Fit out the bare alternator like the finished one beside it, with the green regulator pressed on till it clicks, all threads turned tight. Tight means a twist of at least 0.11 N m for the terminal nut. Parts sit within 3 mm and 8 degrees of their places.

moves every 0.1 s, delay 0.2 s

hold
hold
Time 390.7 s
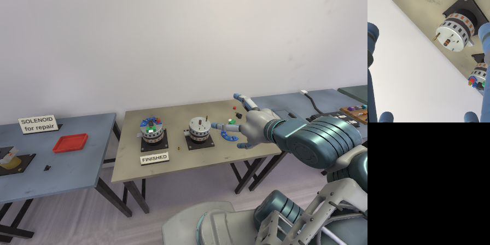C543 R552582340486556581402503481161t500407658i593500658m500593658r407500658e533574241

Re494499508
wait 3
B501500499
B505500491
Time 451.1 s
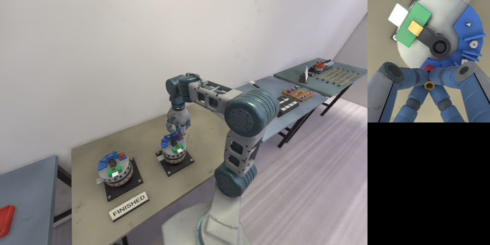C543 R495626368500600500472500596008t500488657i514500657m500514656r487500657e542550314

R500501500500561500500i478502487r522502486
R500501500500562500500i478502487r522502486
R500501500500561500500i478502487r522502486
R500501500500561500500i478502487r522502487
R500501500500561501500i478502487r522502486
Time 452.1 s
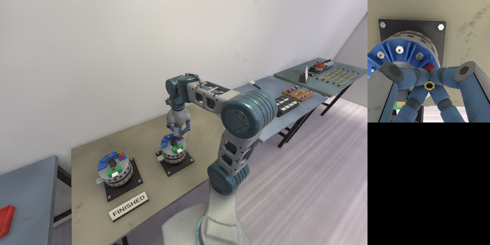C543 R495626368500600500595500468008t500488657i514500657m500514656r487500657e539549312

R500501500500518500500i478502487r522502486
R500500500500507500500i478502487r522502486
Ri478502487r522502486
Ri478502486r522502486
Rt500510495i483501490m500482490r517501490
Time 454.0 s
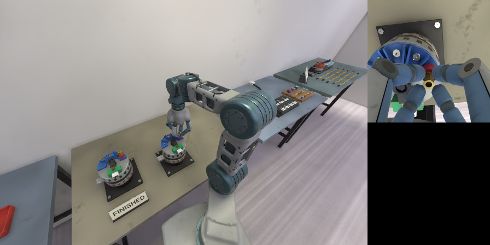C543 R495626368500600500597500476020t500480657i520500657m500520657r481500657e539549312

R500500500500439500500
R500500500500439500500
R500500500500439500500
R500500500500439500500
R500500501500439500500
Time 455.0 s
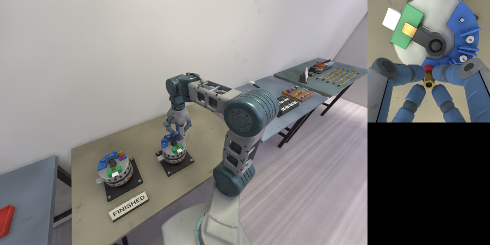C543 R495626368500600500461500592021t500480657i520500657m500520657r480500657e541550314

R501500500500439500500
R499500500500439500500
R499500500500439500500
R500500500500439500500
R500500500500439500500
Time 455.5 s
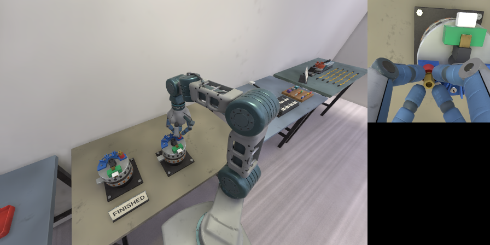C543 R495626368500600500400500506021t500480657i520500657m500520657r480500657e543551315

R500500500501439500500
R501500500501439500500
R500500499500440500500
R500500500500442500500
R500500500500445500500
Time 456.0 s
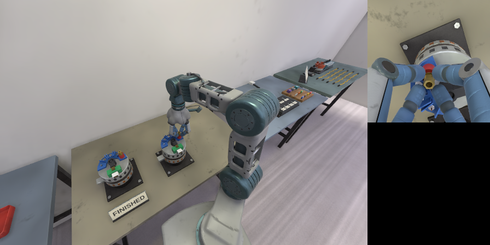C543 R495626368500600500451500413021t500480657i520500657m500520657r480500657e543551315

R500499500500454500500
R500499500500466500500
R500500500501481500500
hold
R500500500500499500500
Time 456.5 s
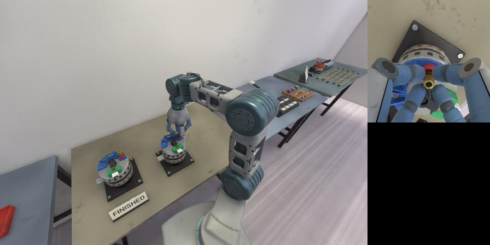C543 R495625368500600500540500408021t500480657i520500657m500520657r480500657e543551315

hold
hold
Rt500504500i496500500m500496500r504500500
hold
Rt500504500i496500500m500496500r504500500
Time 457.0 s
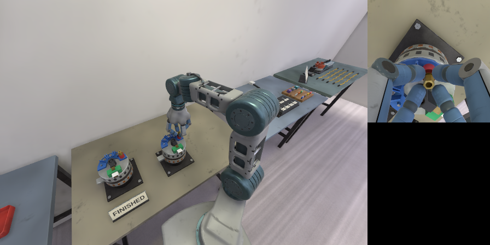C543 R495626368500600500543500410021t500480657i520500657m500520657r480500657e543551315

Rt500504500i496500500m500496500r504500500
Rt500504500i496500500m500496500r504500500
Rt500500499i499500500m500499500r501500500
Rt500510494i484500491m500484491r516500491
Rt500520487i470500479m500469479r530500479
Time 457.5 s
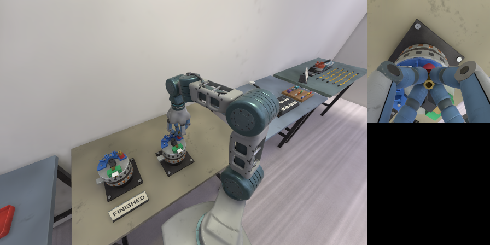C543 R495625368500600500542500409012t500485658i515500658m500516658r485500658e543551315

R500500500500502500500t500526482i462500469m500461469r539500469
R500499500500513500500t500525483r537500470
R500499500500526500500
R500499500500542500500t500524484i463500471
R500499500500554500500
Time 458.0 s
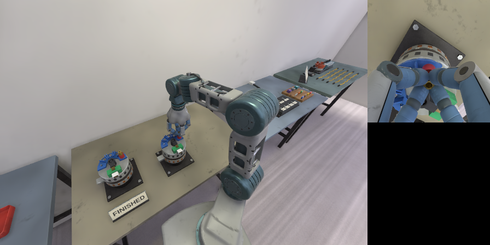C543 R495626368500600500531500405007t500487655i513500656m500513657r487500656e543551315

R500499500500560500500e502501500
R500499500500561500500
R500499500500561500500
R500499500500561500500
R500499500500561500500
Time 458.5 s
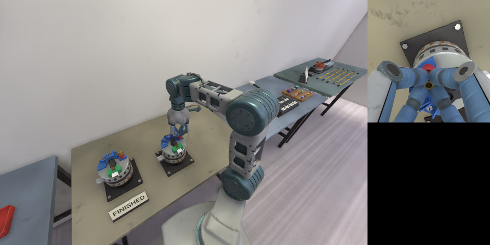C543 R495626368500600500436500423007t500487655i513500656m500513657r487500656e543551316

R500499500500561500500
R500499500500561500500
R500499500500561500500
R500499500500561500500
R500499500500561500500
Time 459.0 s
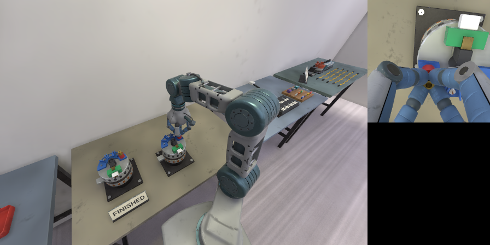C543 R495626368500600500406500533007t500487655i513500656m500513657r487500656e542550314

R500499500500561500500e500500501
R500499500499561500500
R500499500500561500500
R500499500500561500500
R500499500500561500500
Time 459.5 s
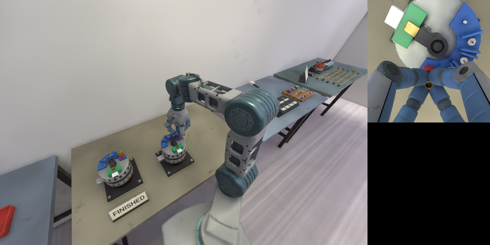C543 R495626368500600500477500597007t500487655i513500656m500513656r487500656e542550314

R500499500500561501500
R500499500500561500500
R500499500500561500500
R500499500500561500500e499500499
R500499500500561500500
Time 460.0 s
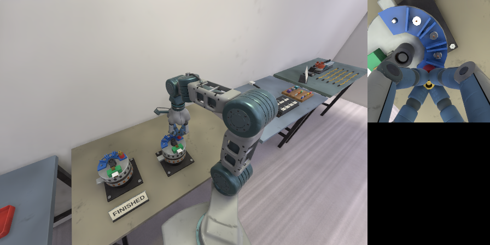C543 R495626368500600500577500564007t500487655i513500656m500513657r487500656e540550313

R500499500500559500500
R500499500500556500500t500523485i463500470m500462469
R500499500500546500500
R500499500500535500500
R500499500500519500500
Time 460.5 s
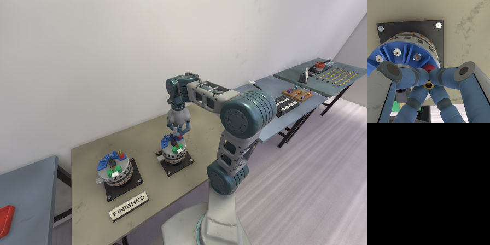C543 R495626368500600500593500464007t500487656i513500656m500513656r487500656e539549312

hold
R500499500501501500500
hold
R500499500500500500500
hold
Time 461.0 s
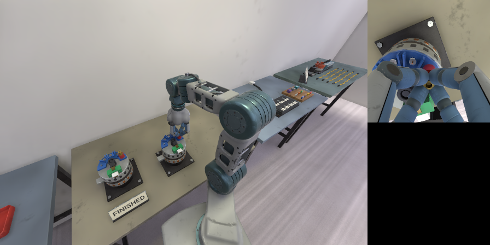C543 R495626368500600500582500443007t500487656i513500656m500513656r487500656e538549311

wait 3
R500498500
hold
hold
Rt500512494i479500487m500479487r521500487
Rt500499500i501500500m500499500r501500500
Rt500498500i502500500m500502500r498500500
Rt500497500i503500500m500503500r497500500
Rr498500499
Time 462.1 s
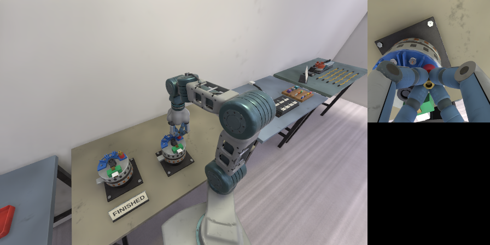C543 R495626368500600500582500443011t500485656i515500657m500515657r486500657e538549311

hold
R500500500500493500500t500501499
R500500500500481500500t500499500i502500500m500502500r498500500
R501500500500466500500t500498501r497500501
R501500500500451500500t500497502i502500501
R500500500500442500500i502500501m500501500
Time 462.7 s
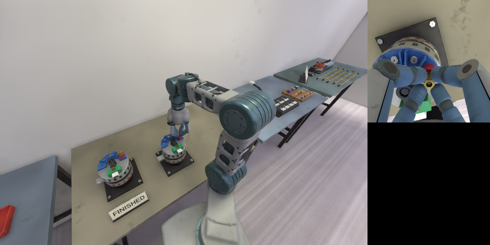C543 R495626368500600500588500453015t500484656i517500657m500518657r483500656e538549312

R500500500500440500500e506501505
R500500500500439500500t500499500m500501500
R500500500500439500500
R499500500500439500500
R499500500500439500500
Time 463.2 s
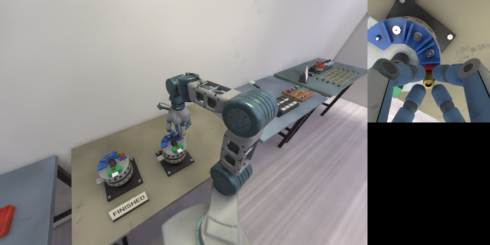C543 R495626368500600500587500550020t500481658i520500657m500519657r481500657e540550313

R501499500500439500500
R501500500500439500500
R500500500500439500500
R500500500500439500500
R500500500500439500500
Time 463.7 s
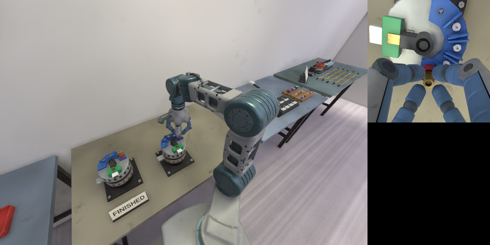C543 R495625368500600500494500600021t500480657i520500657m500520657r481500657e542550314

R500500500500439500500
R500500500500439499500
R500500500500439499500
R500500500500439500500
R500500500500439500500
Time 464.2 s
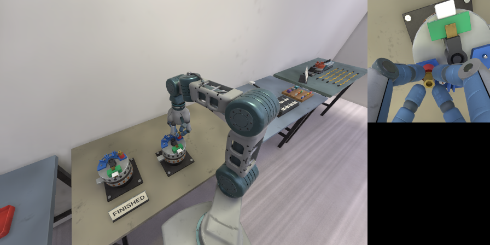C543 R495626368500600500408500539021t500480657i520500657m500520657r481500657e542550315

R500500499500439500500
R500500499500439500500
R500500500500439500500
R500500500501439500500
R499500500501441500500
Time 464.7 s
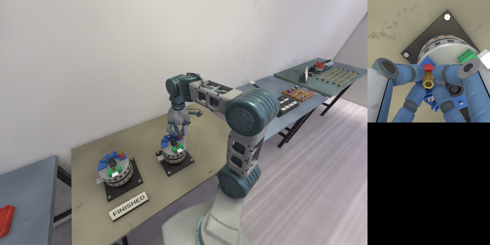C543 R495626368500600500425500434021t500480657i520500657m500520657r481500657e543550315

R500499500500444500500
R500499500500450500500
R500500500500460500500
R501500500500473500500
R500500500500487500500
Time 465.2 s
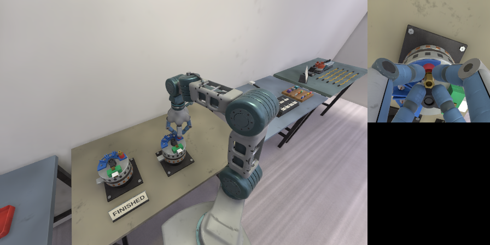C543 R495625368500600500518500402021t500480657i520500657m500520657r481500657e543551315

R500500500
hold
hold
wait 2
R500501500
hold
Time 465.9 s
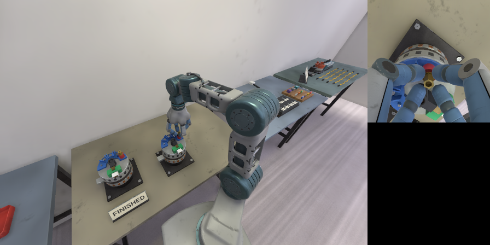C543 R495625368500600500541500409021t500480657i520500657m500520657r481500657e543551315

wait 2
Rt500505500i495500500m500496500r504500500
hold
Rt500505500i495500500m500496500r505500500
Rt500505500i495500500m500496500r505500500
Rt500501500i499500500m500496500r499500500
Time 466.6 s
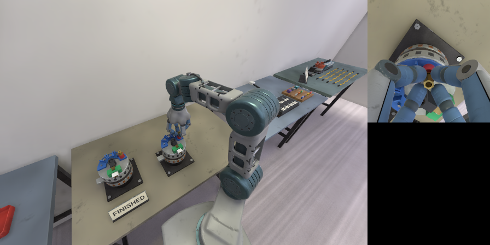C543 R495626368500600500541500409015t500484657i517500658m500517657r483500657e543551315

Rt500501499i498500499m500499500r502500499
Rt500512493i482500489m500484491r518500490
Rt500522486i467500477m500470479r532500478
Rt500524484i464500473m500466474r535500474
Rr535500474
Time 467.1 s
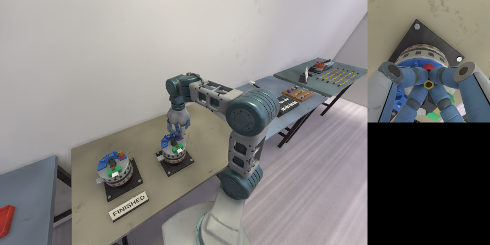C543 R495626368500600500541500409008t500487657i514500657m500514657r486500657e543551315

R500499500500507500500t500523485i464500473m500466474r535500474
R500499500500519500500t500524485r536500473
R500499500500534500500t500524484i463500472m500465473r537500472e503502501
R500499500500549500500t500525483i461500469m500463470r538500470
R500499499500558500500
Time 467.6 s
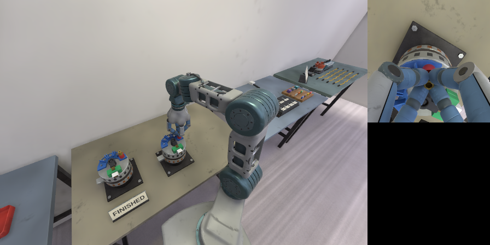C543 R495626368500600500524500403007t500488656i513500657m500513656r487500657e543551315

R500499500500561500500r539500469
R500499500500561500500
R500499500500561500500
R500499500500561500500
R500499500500561500500
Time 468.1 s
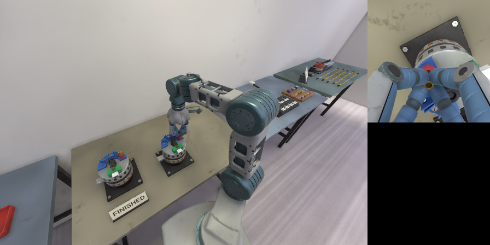C543 R495626368500600500427500431007t500488656i513500657m500513656r487500657e543551315

R500499500500561500500
R500499500500561500500
R500499500500561500500
R500499500500561500500
R500499500500561500500
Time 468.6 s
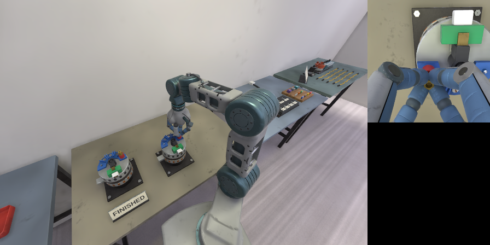C543 R495626368500600500411500545007t500488656i513500657m500513656r487500657e542550315

R500499500500561500500e500501501
R500499500500561500500
R500499500500561501500
R500499500500561500500
R500499500500561500500
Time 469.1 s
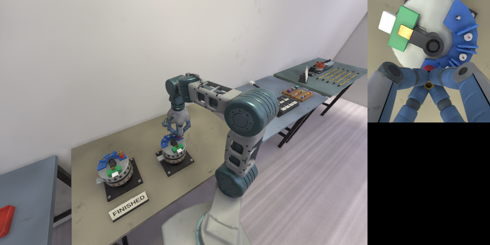C543 R495626368500600500501500600007t500488656i513500657m500513656r487500657e542550314

R500499500500561500500
R501499500500561500500
R501499500500561500500m500462469
R501499500500561500500e500500499
R501499500500560500500
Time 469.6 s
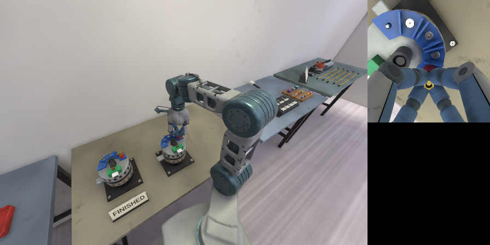C543 R495626368500600500584500554007t500488656i513500657m500513656r487500657e540550313

R501499500500557500500
R500499500500550500500
R500499500500541500500
R500499500500527500500
R500499500500512500500
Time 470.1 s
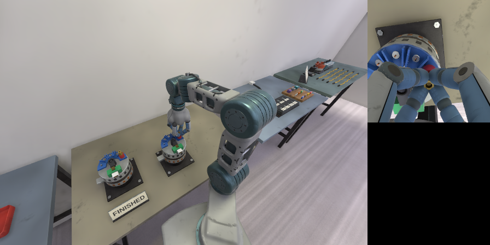C543 R495626368500600500591500458007t500488656i513500657m500513656r487500657e539550312

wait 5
R500498500
hold
hold
Rt500513493i478500487m500478487r522500487
Rt500499500i501500500m500499500r499500500
Rt500498500i502500500m500502500r498500500
Rt500496500i504500500m500504500r496500500
